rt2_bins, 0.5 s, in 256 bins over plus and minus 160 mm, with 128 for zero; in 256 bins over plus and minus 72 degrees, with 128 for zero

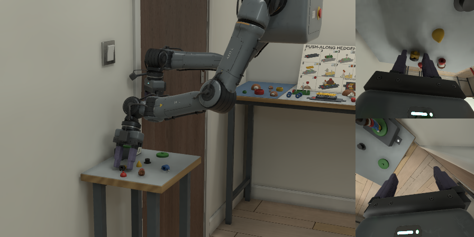R 527 26 149, 5 6 -100, 73 -68 0, 94. L 484 350 19, 1 42 -91, -100 0 0, 41. Camera -435 2007 633, 38 -89 -23, -92 -40 0

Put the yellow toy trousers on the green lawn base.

0 128 128 128 128 128 128 0 128 128 127 128 128 128 211
